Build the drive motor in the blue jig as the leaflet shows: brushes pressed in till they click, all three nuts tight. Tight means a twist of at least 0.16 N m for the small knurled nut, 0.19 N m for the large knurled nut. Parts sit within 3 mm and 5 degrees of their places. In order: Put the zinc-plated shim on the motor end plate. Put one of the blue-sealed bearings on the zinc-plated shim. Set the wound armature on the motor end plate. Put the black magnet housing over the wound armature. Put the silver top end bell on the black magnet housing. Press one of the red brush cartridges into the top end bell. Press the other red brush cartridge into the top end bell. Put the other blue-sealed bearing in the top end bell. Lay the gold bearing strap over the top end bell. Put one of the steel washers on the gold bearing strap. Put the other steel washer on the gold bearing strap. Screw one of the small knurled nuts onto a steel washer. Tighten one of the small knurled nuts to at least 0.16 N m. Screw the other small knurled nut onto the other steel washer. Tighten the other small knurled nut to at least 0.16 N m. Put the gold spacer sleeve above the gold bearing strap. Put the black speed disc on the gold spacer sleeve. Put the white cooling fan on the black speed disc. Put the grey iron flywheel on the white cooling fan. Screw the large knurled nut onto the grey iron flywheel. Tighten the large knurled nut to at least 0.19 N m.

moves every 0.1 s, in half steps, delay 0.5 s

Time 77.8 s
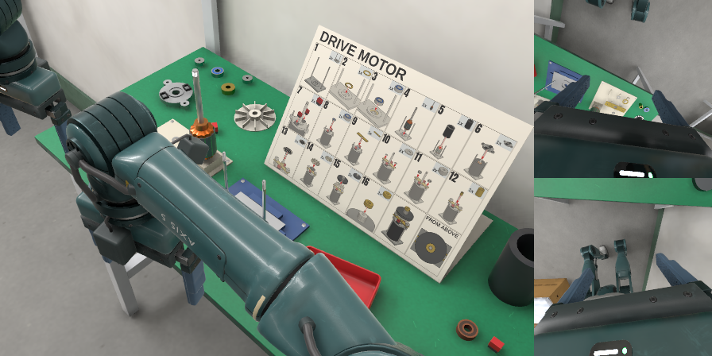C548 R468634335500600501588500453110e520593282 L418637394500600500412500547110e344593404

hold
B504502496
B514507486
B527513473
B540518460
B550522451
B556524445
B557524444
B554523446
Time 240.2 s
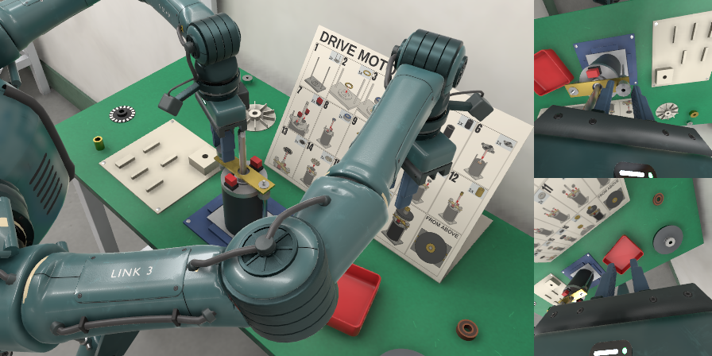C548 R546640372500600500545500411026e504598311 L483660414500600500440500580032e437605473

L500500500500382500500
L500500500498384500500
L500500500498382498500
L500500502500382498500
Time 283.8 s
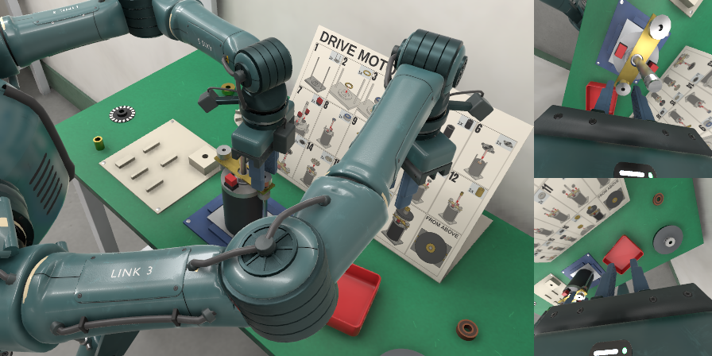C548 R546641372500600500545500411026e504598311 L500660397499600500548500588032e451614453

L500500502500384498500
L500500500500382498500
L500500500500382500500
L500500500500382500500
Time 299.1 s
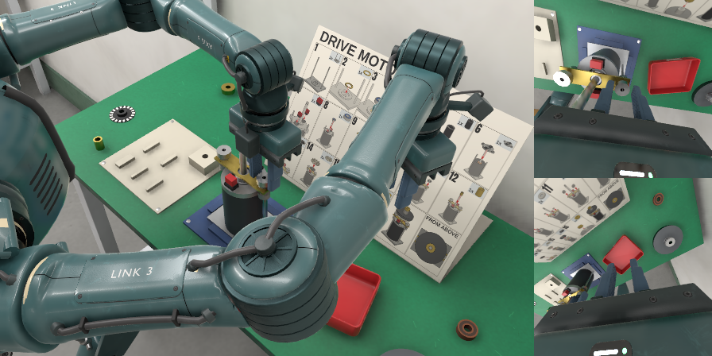C548 R546641372500600500545500411026e504598311 L500661397499600500582501443032e451610453

L500500500
L500500500500502500500
L500500500500538500500
L500500500500584500500
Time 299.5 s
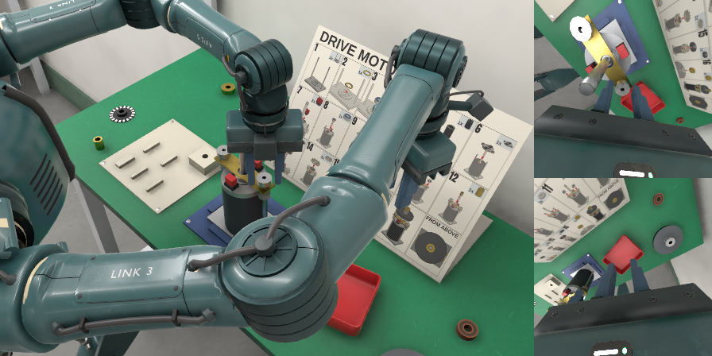C548 R546640372500600500545500411026e504598311 L500661397499600501598501520025e450609453

L500500500500610500500
L502500500500616500500
L502500500500616500500
L502500500500618500500
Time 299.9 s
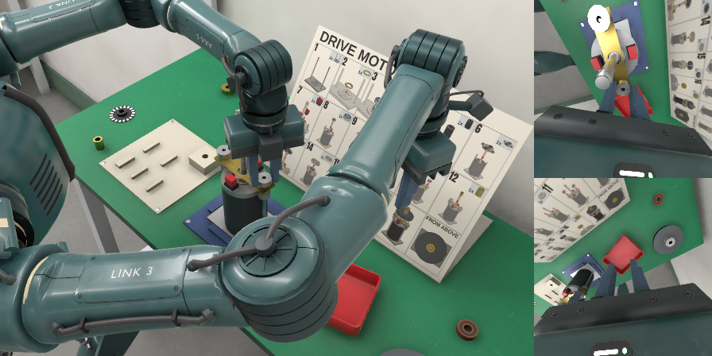C548 R546641372500600500545500411026e504598311 L500661397499600500597501525023e450609453

L502500500500618502500
L502500500500618502500
L502500500500616500500
L504500500500616500500
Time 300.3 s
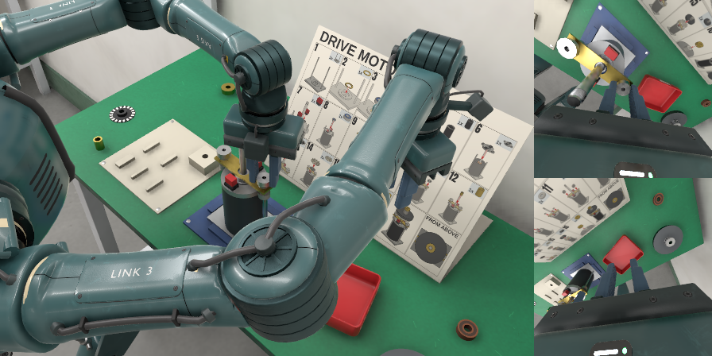C548 R545640372500600500545500411026e504598311 L500661397499600500586501450023e451610453

L504500498500618500500
L504500498498618500500
L504500498498618500500
L504500498498618500500
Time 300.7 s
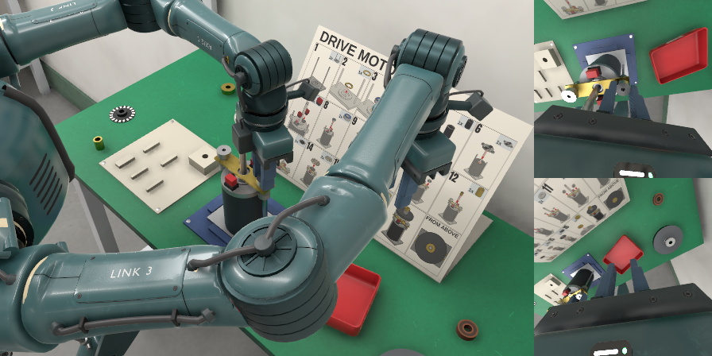C548 R545640372500600500545500411026e504598311 L500661397499600500519501402023e451611453

L502500498498618500500
L502500498498618500500
L502500496498618500500
L502500496498616500500
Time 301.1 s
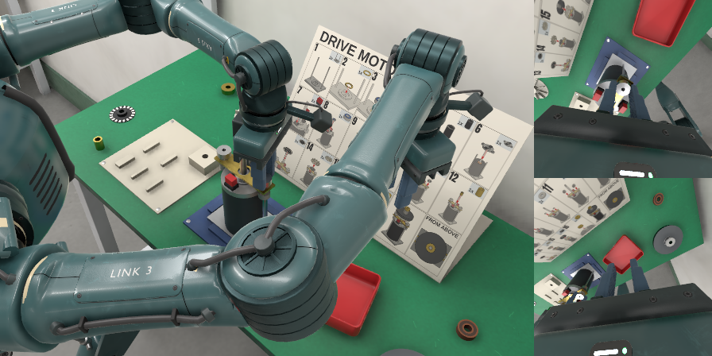C548 R545640372500600500545500411026e504598311 L500661397499600501439500420023e451612453

L502500496498618500500
L502500496498618502500
L502500496500618502500
L500500496500618500500
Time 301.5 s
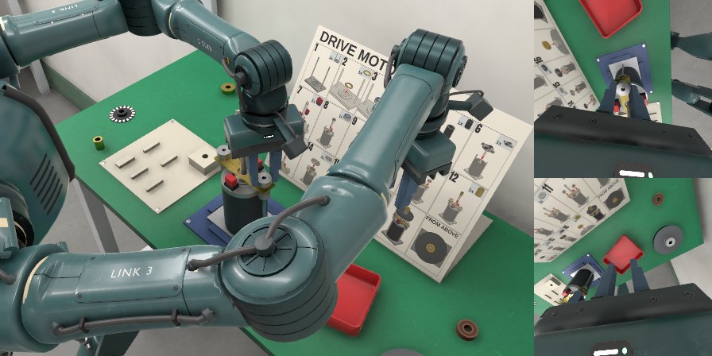C548 R546640372500600500545500411026e504598311 L500661398499600501400499492023e451613453

L500500498500618500500
L500500498500616502500
L500500498500616502500
L500500498500616502500
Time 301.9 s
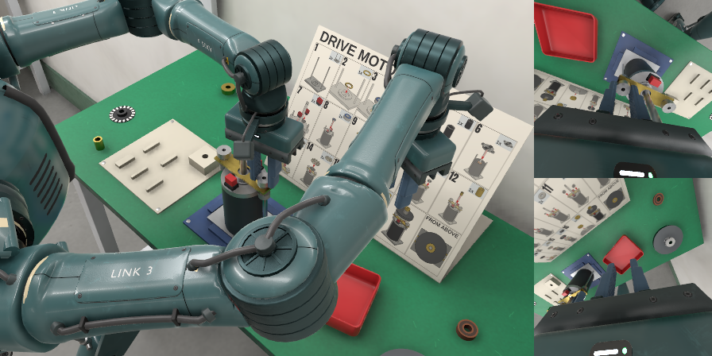C548 R546640372500600500545500411026e504598311 L500661397499600500428499570023e451614453

L500500498500580500500
L500500498500534500500
hold
hold
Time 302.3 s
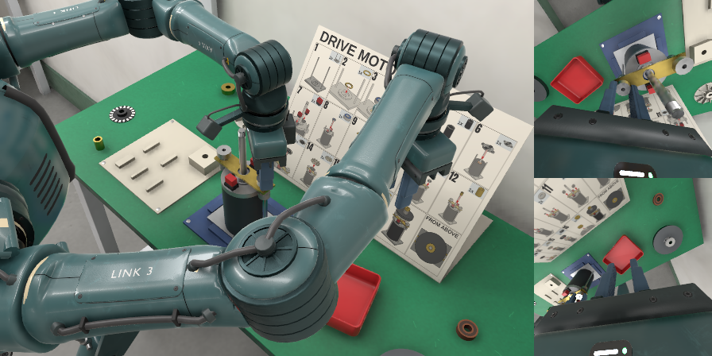C548 R546640372500600500545500411026e504598311 L500661397499600500504500600023e451614453

L500500500500500500510
L500500500500500500509
hold
L500500500
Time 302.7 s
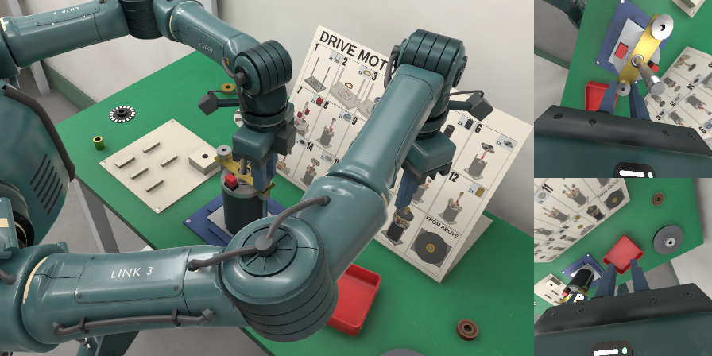C548 R546641372500600500545500411026e504598311 L500661397499600500548500588023e451614453

L500500500500498500500
L500500500500462500500
L500500500500416500500
L500500500500388500500
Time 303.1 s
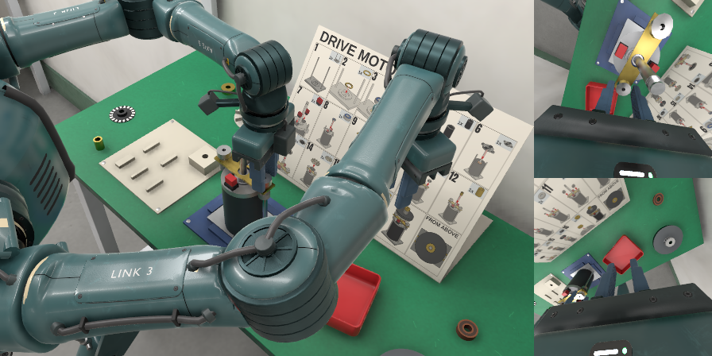C548 R546641372500600500545500410026e504598311 L500661397499600500549500587032e451614453

L500500500500382500500
L500500500500380500500
L500500500500380500500
L500500500500382498500
L500500500500382498500
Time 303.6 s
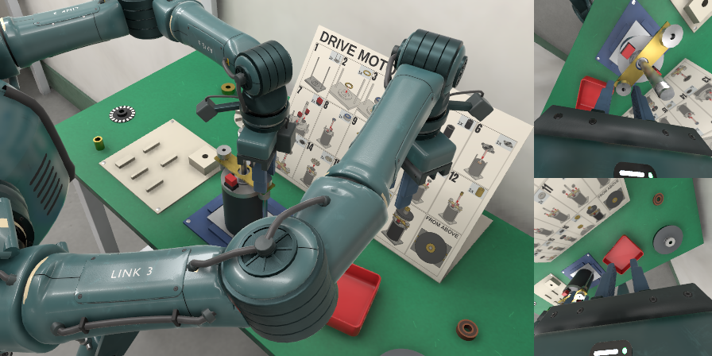C548 R546641372500600500545500411026e504598311 L500661397499600500512500599032e451614453

L500500502500380500500
L500500500500380500500
L500500500500380500500
L500500500500382500500
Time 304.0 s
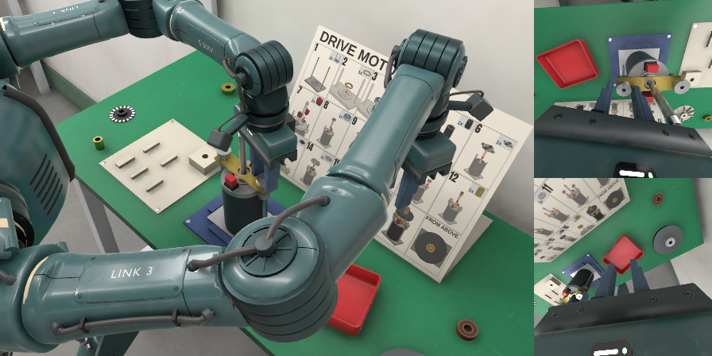C548 R546641372500600500545500411026e504598311 L500661397499600500433499574032e451613453

L500500500500382500500
L500500500500382498500
L500500500500382498500
L500500500500380500500
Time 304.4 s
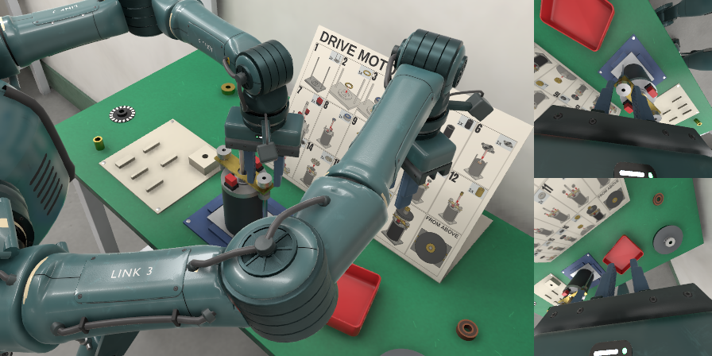C548 R546641372500600500545500411026e504598311 L500661397499600500400499498032e451613453

L500500500500380500500
L500500500500380500500e502500498
L500500500500380500500
L500502500500382500500
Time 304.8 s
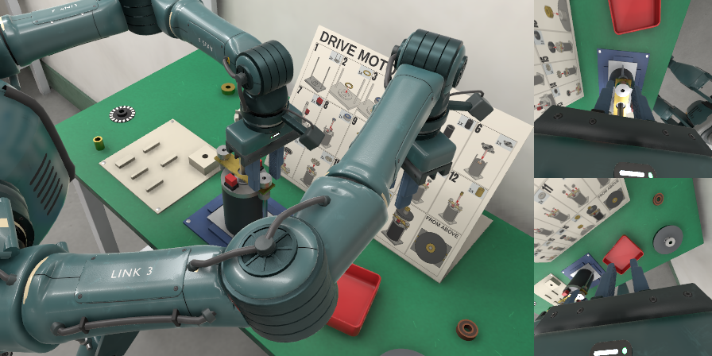C548 R546641372500600500545500411026e504598311 L500661397499600500436500423032e451612453

L500500500500380500500
L500500500500384500468
L500500500500420500500
L500500498500464500500
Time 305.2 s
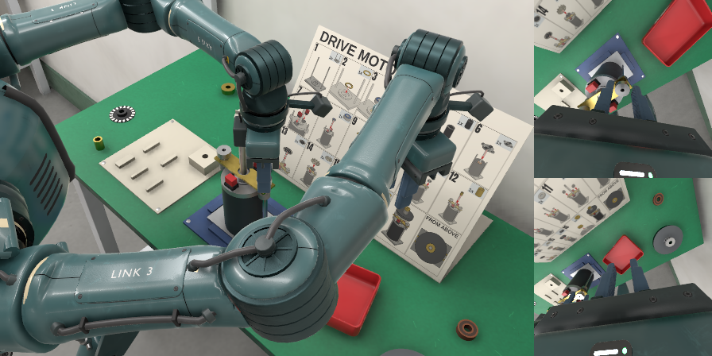C548 R546640372500600500545500411026e504598311 L500661397499600500516500401032e451612453

hold
hold
hold
L500500498500546500500
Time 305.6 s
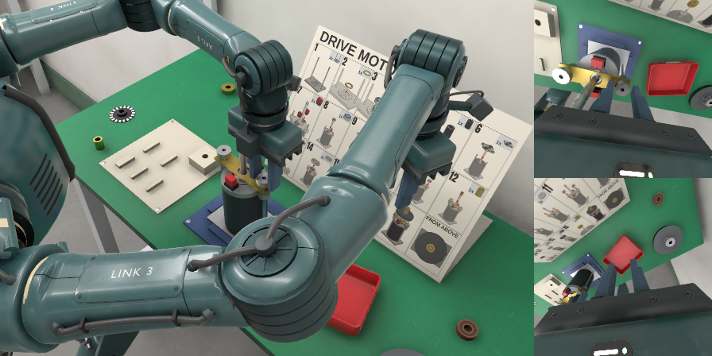C548 R546640372500600500545500411026e504598311 L500661397499600500584501445024e450610453

L500500498500588500500
L500500498500608500500
L500500498500608500500
L500500498500608500500
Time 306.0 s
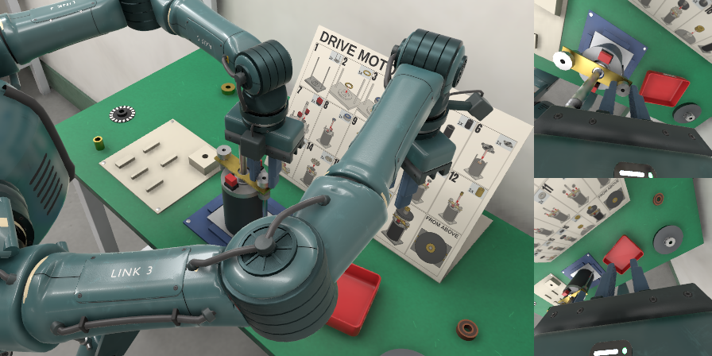C548 R546640372500600500545500411026e504598311 L500661397499600500588501452023e450610453

L500500498500608500500
L500500498500608500500
L500500498500608500500
L500500498500606500500
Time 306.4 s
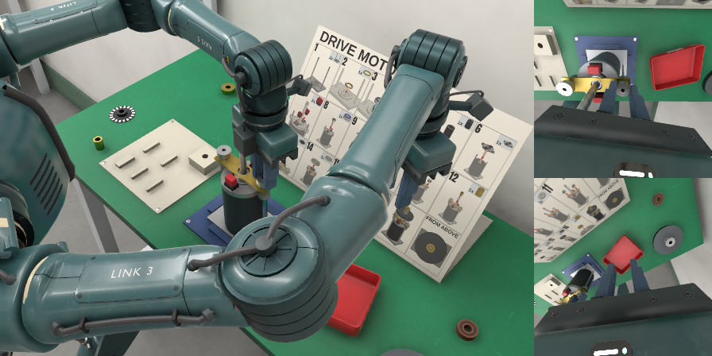C548 R546641372500600500545500411026e504598311 L500661397499600500537500407023e451611453

L500500498500608502500
L500500498500608502500
L500500500500608500500
L500500500500608500500
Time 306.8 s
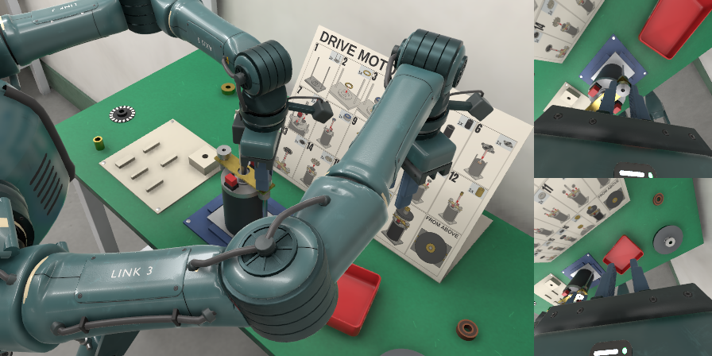C548 R546641372500600500545500411026e504598311 L500661397499600500462500408023e451612453

L502500500500608500500
L502500500500608500500
L502500500500608500500
L502500500500608500500
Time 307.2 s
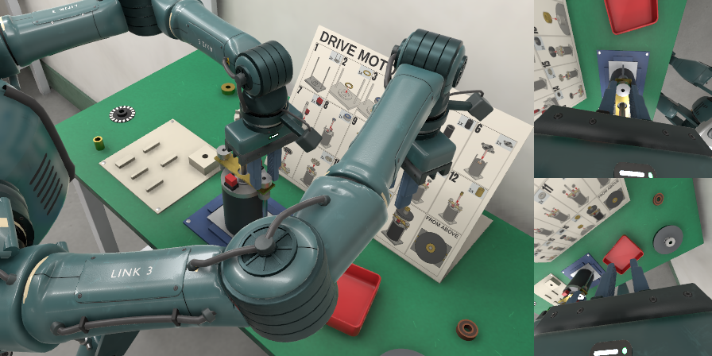C548 R546641372500600500545500411026e504598311 L500661397499600500408499460023e451613453

L502500500500604500500
L502500500500580500500
L502500500500556502500
L502500500500542502500
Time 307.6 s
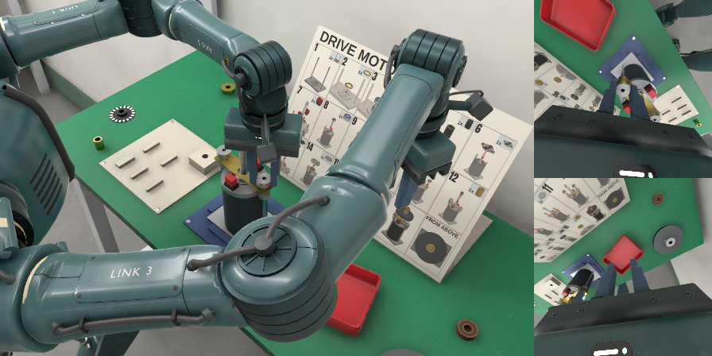C548 R545640372500600500545500411026e504598311 L500661397499600500407499536023e451614453

L502500500500540500500
L502500500500538500500
L502500500500538500500
L502500498500538500500
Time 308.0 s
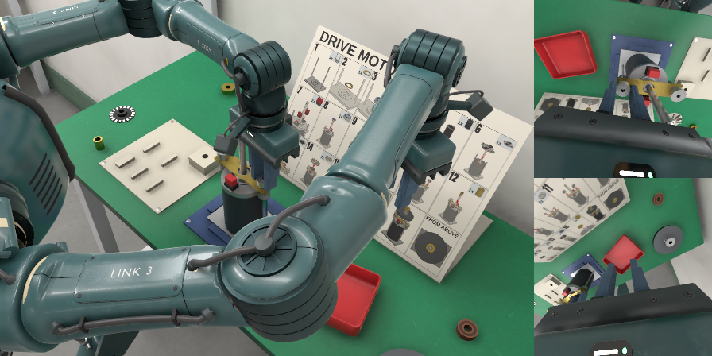C548 R545640372500600500545500411026e504598311 L500661397499600500443499582023e451614453

L502500498500538500500
L502500498500540500500
L502500498500540500500
L502500498500540500500
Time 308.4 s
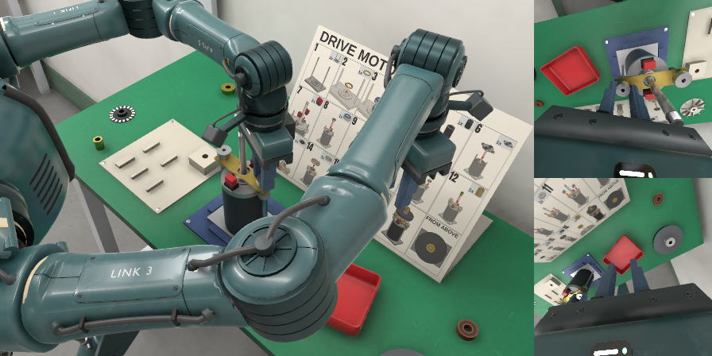C548 R545640372500600500545500411026e504598311 L500661397499600500469499595023e451614453

L502500498500538500500
L502500498500530500500
L500500500500492500500
hold
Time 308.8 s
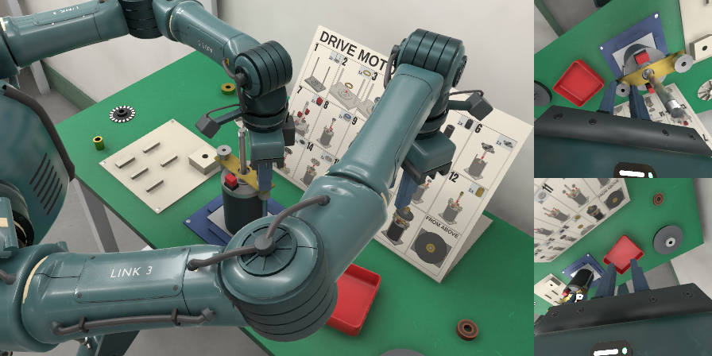C548 R545640372500600500545500411026e504598311 L500661397499600500496499600023e451614453

hold
hold
hold
L500500500500508500500
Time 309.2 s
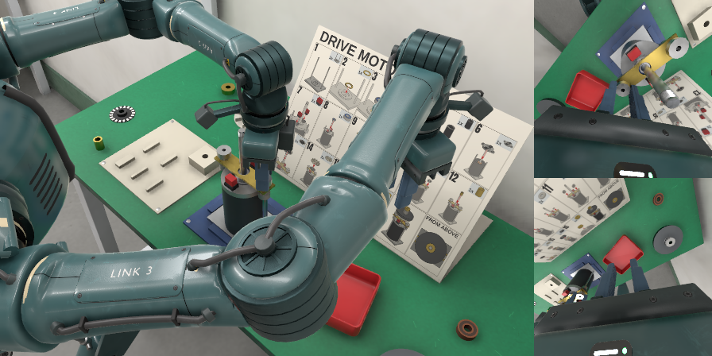C548 R546640372500600500545500411026e504598311 L500661397499600501511499599023e451614453

L500500500500518500500
L500500500500518500500
hold
hold
L500500500500502500510
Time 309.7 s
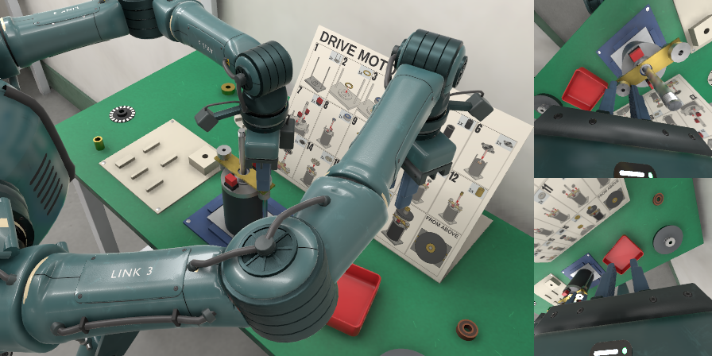C548 R546641372500600500545500411026e504598311 L500661397499600501509499600023e451614453

L500500500500502500509
hold
hold
L500498500
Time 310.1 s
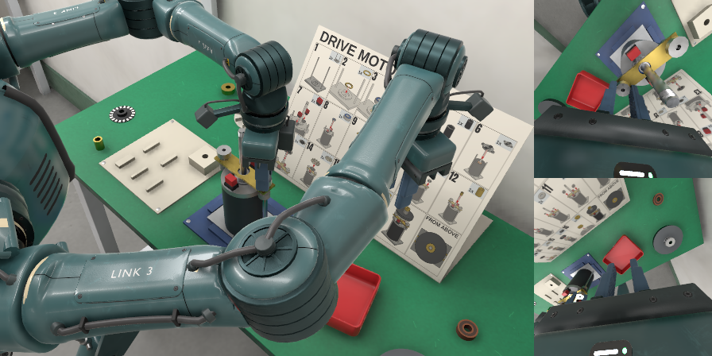C548 R546641372500600500545500411026e504598311 L500661397499600501516500599023e451614453

L500490500
L500476500
L500450498500496502500
L498428498500490504500
L496410500501484508500e496430480
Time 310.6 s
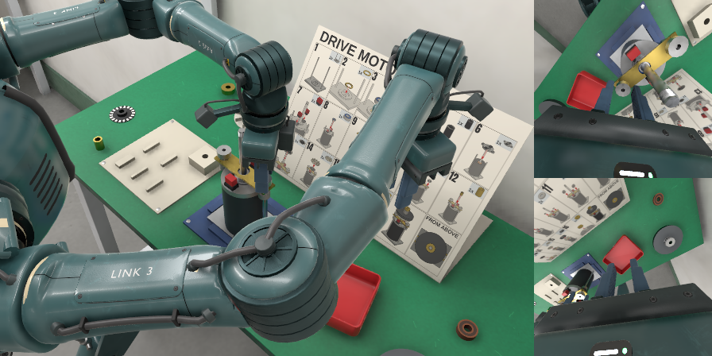C548 R546641372500600500545500411026e504598311 L500661397499600501516500599032e451614453

L492406503501482510500e488410479
L485414510501480510500e481418488
L474434519499478510504e476436504
L459462530499476512500e467448528
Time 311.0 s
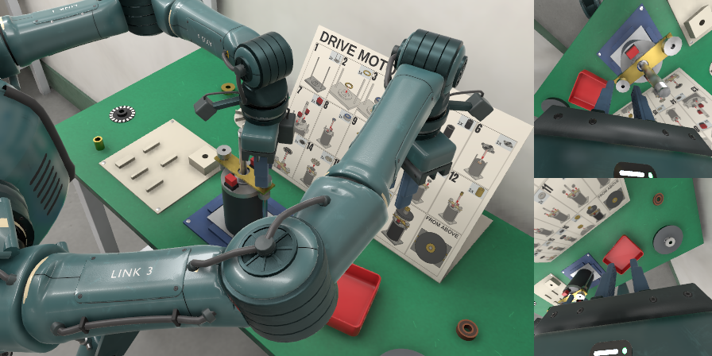C548 R546641372500600500545500411026e504598311 L500654397498600501515500599032e451609452

L446486538499476512500e464466546
L432516547497476512500e463494568
L425538554497478512500
L417554559497478512500
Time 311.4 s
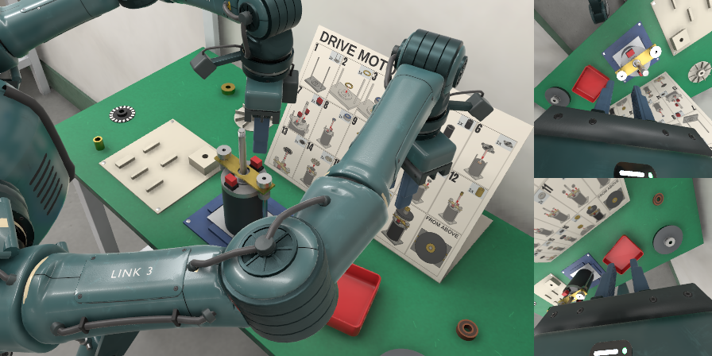C548 R546641372500600500545500410026e504599311 L498636398491600500501500600032e448593450

L414558561497478512500
L414560561497476512500
L416560561495476513500e430534579
L414560559495476513500e423534574
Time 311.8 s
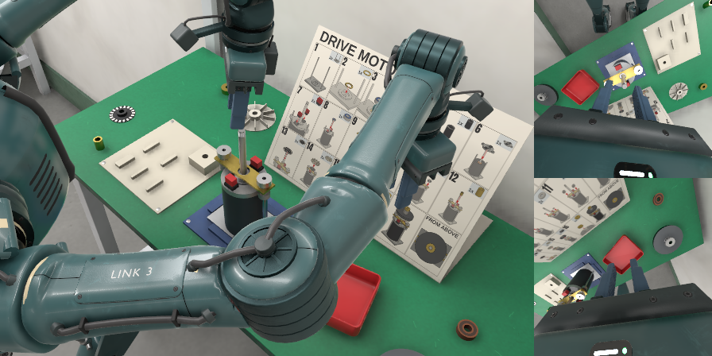C548 R546640372500600500545500411026e504598311 L486635407484599497484501599036e439590463

L414558559495474513500e417538569
L416558559493472513500e408540564
L416560559491470513500e397548559
L417558557489470511500e390554549
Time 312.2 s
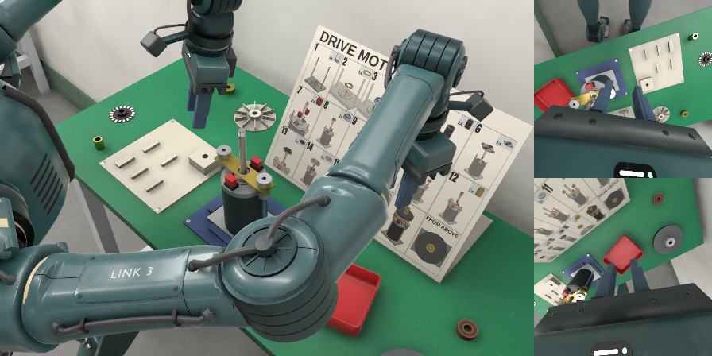C548 R546640372500600500545500411026e504598311 L468647419477597492468500595036e427597480

L417558555489468511500
L417556557489466513500
L417556555489468513500
L419556554489468513500
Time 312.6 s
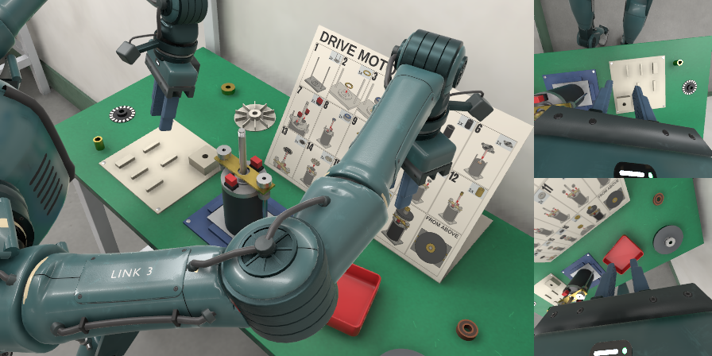C548 R546640372500600500545500411026e504598311 L450659432471594482450501587036e407606494

L421558554487468513500
L425556554489468511500
L433554549491472509500
L457544532495482507500
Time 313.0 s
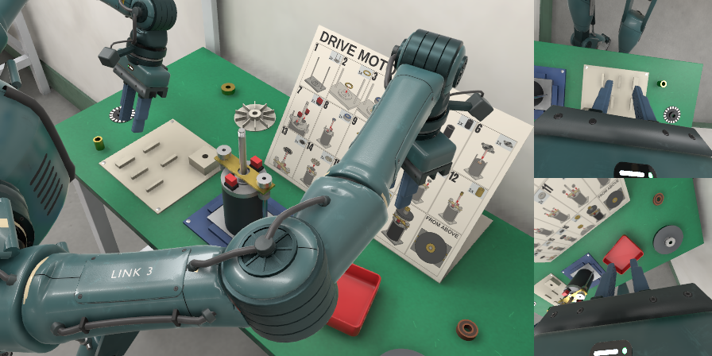C548 R546640372500600500545500411026e504599311 L432671444469589467431502572036e381616500

L482530516498492504500
L496516504
hold
hold
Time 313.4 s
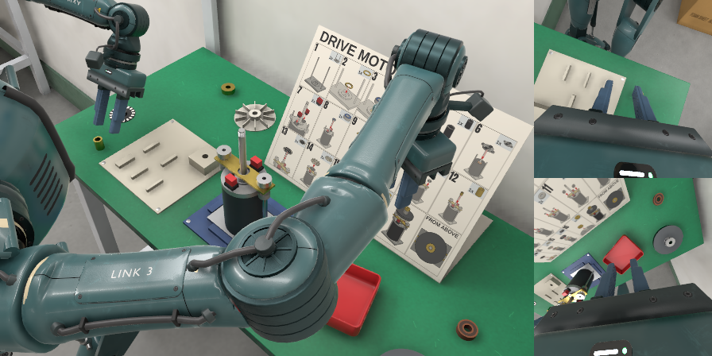C548 R546640372500600500545500411026e504599311 L415683455471583453416501554036e357621497

hold
hold
hold
hold
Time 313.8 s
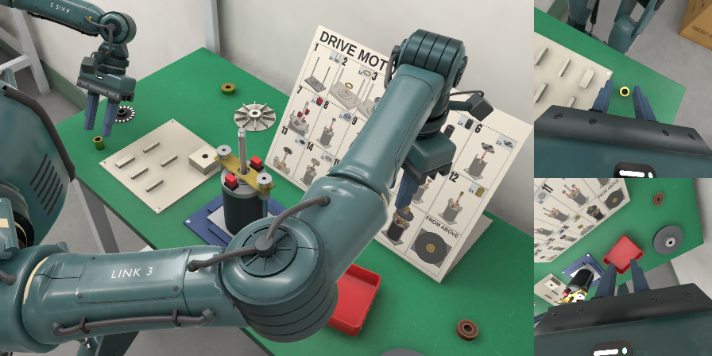C548 R546641372500600500545500410026e504599311 L411689458472582450413500549036e355622496

L496510502
L492520503498502500500
L492530503
L494532503
L498526502
L500516500
hold
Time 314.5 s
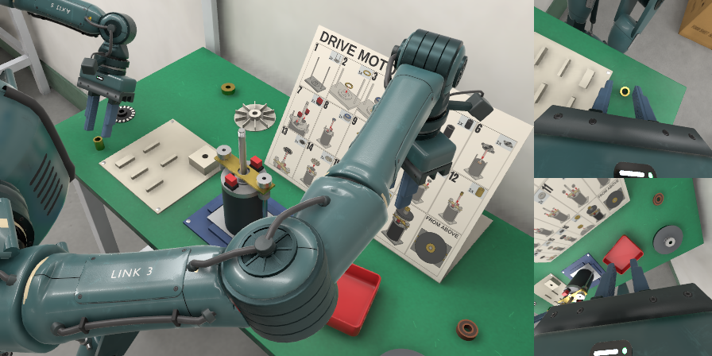C548 R546641372500600500545500411026e504599311 L411690458472582450413500549036e355622496

hold
hold
L500500500500500500464
hold
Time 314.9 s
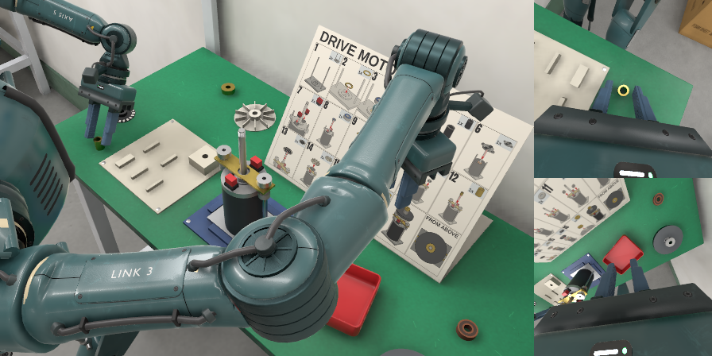C548 R546640372500600500545500411026e504599311 L410696459471582450413500550036e357623497

hold
hold
hold
hold
hold
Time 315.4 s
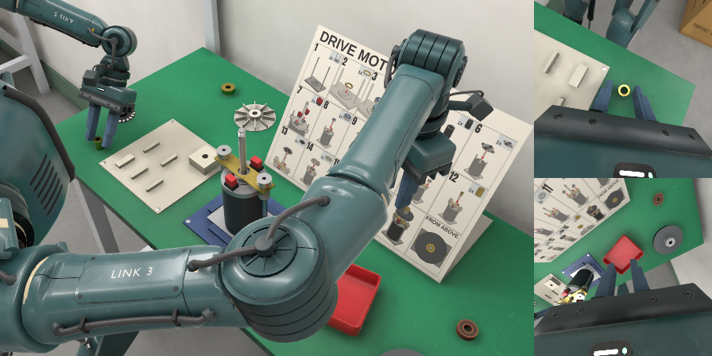C548 R546641372500600500545500411026e504599311 L410696459471582450413500550031e357623497

hold
L500488500
L504474498
L527456485502498500500
L551444469500496500500
L572436457500494500500e564486518
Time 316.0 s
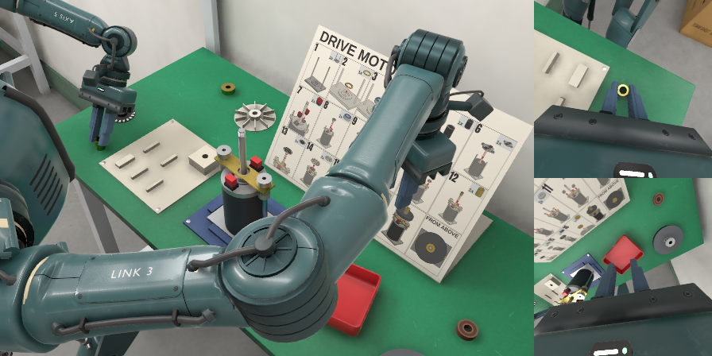C548 R546641372500600500545500411026e504599311 L410696459471582450413500550017e357623497

L582436452500492500500e580482518
L587436447500490500500e588480511
L589434445498490500500e591480507
L591434445498490500500e597476500
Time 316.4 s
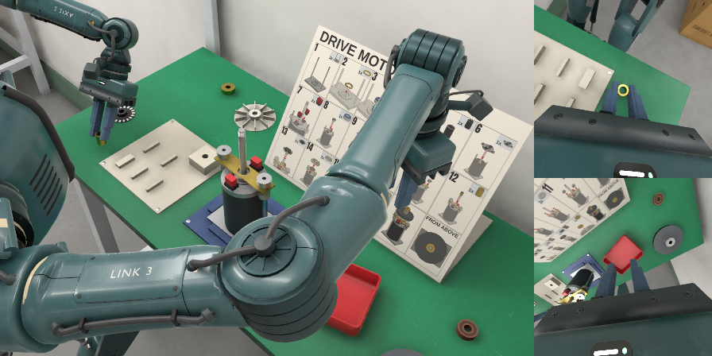C548 R545640372500600500545500411026e504599311 L415688456472582450413500549017e360622497

L591434447500492500500e598474494
L591436447500492500500e597468486
L591434447500490500500
L591434445500490500500
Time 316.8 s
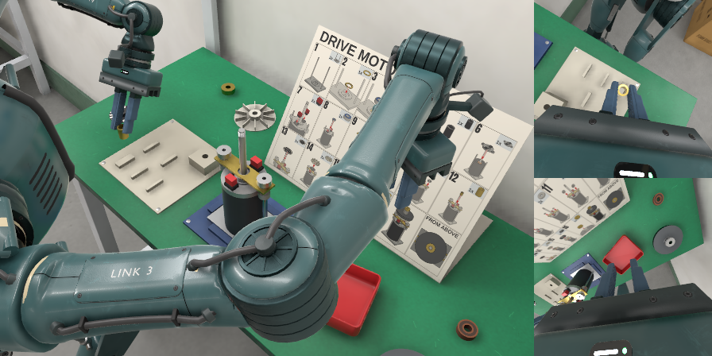C548 R546641372500600500545500410026e504598311 L433675445475582448410500543017e377618500

L591434445498490500500
L593436444498490500500
L593436446500490498500e582464454
L591436447500492498500e579460446
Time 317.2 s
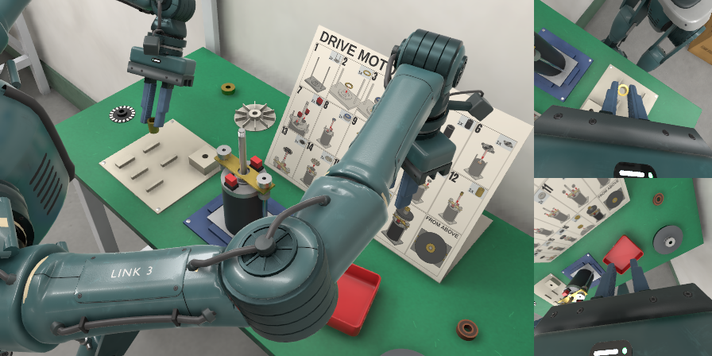C548 R546641372500600500545500411026e504599311 L453661433478582447407499537017e398611498

L589436447500492498500
L585440447500490500500
L577450450500492500500
L547476463500494500500
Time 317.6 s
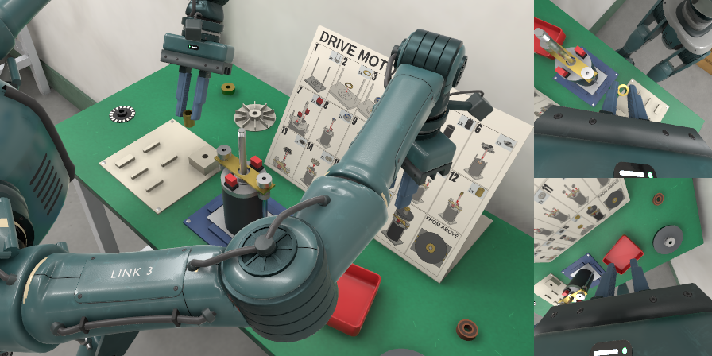C548 R546640372500600500545500411026e504598311 L472647422481582445405499531017e417605489

L518498476
hold
L500502498500500498500
hold
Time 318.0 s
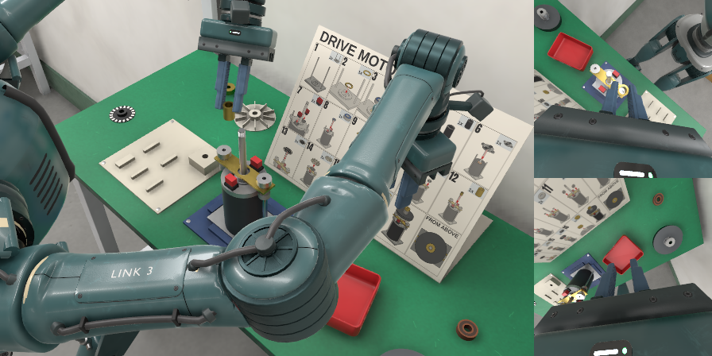C548 R546641372500600500545500411026e504598311 L490635411484582444403499525017e432598476

hold
hold
hold
hold
